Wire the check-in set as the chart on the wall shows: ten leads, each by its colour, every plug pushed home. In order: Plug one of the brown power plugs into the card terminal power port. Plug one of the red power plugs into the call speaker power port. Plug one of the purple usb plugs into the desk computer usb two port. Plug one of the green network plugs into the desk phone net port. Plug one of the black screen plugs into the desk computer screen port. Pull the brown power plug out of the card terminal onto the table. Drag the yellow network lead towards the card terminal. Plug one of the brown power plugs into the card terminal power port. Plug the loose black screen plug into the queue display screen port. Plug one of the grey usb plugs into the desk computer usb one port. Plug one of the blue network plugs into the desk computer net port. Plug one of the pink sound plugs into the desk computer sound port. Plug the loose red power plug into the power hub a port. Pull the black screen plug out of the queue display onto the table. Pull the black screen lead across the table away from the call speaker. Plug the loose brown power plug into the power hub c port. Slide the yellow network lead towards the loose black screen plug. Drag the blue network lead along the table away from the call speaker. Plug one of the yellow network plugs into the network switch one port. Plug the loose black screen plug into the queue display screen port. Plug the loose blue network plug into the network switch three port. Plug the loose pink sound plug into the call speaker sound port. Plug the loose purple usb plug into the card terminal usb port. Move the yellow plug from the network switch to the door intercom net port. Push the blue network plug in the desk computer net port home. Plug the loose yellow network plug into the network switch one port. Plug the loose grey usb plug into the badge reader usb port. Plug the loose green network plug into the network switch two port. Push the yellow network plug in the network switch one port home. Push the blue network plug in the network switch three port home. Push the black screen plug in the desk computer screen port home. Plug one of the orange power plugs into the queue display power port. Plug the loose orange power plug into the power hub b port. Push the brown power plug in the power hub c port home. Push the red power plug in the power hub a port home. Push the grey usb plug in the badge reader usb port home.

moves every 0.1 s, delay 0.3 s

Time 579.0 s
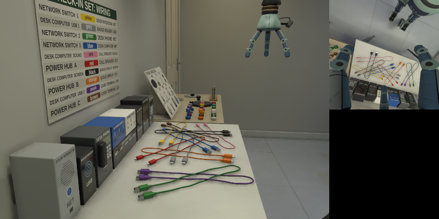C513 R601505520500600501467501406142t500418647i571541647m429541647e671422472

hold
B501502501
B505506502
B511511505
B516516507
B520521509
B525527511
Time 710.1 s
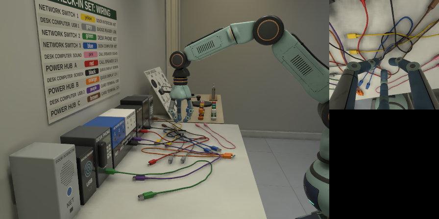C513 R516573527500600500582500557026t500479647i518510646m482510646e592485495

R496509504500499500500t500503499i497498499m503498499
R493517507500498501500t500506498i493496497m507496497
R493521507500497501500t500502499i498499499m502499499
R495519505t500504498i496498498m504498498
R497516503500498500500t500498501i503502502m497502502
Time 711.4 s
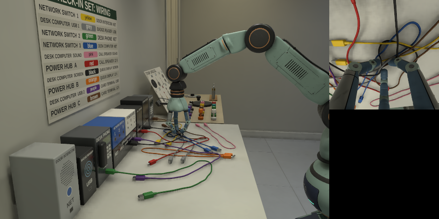C513 R512586530500600500579500561021t500482646i516509646m484509646e587491498

Rt500504500i496497500m504497500
Rt500501500i498499499m502499499
Rt500504498i494497497m506497497
Rt500501500i498499499m502499499
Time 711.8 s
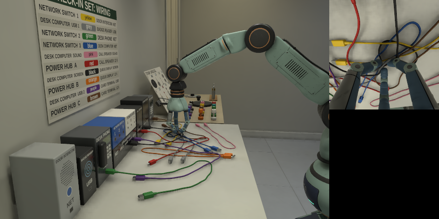C513 R513586530500600500579500561012t500486646i512507647m488507647e587491498

Rt500504499i495497498m505497498
Rt500506497i493496496m508495496
Rt500507496i492495495m509495495
Rt500506497i493496496
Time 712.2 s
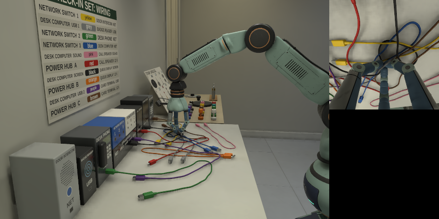C513 R513586530500600500579500561005t500489646i508505645m491505645e587491498

R499501500
hold
R499500499
Rm507495496
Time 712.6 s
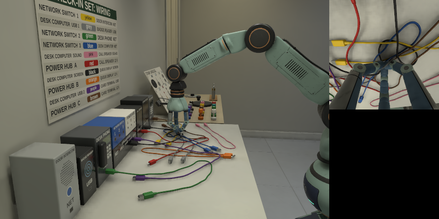C513 R512586530500600500579500561000t500492644i505503643m494504644e586491498

hold
hold
R503500501500502500500
R506500503500504500500
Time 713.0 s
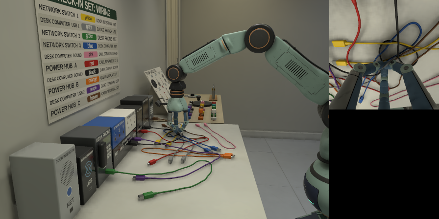C513 R512586530500600500579500561000t500492644i505503643m494504645e586491498

R510499504500507500500
R514500505500511500500
R518501505500515500500
R519502505500517500500
R520504503500518500500
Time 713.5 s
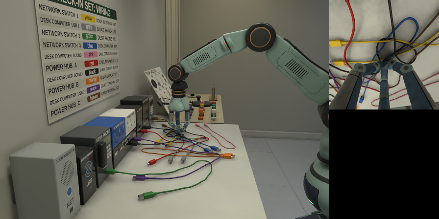C513 R515586531500600500584500554000t500492644i505503643m494504645e589489498

R520506501500518500500
R519506498500516499500
R516505496500514499500
R511505496500510500500
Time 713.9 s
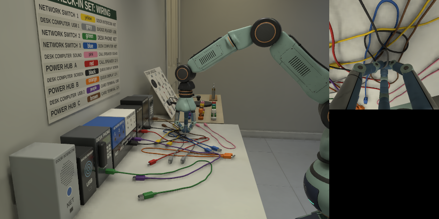C513 R525588533499600500596501527000t500492645i505503643m494504645e594484498

R508504497500506500500m507496496
R504502498t500501499i498500499m503499498
Rt500493501i507504502m495503501
Rt500488502i512508503m489507502
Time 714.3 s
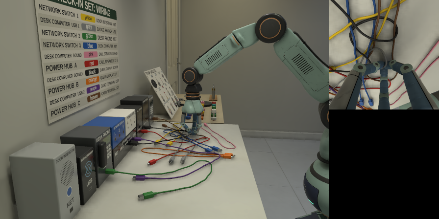C513 R530590531499600500599501512000t500492645i505502644m494503645e596482497

Rt500488502i512507503m489506502
Rt500492501
Rt500497500i503502500
Rt500501500i501501500m499501500
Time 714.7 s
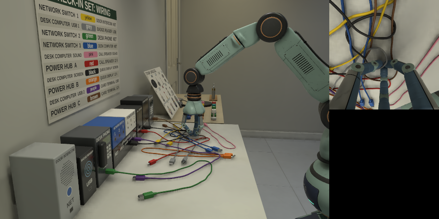C513 R530590531500600500599500511020t500481646i515509646m485509646e596482497

Rt500501500
hold
hold
R500498500
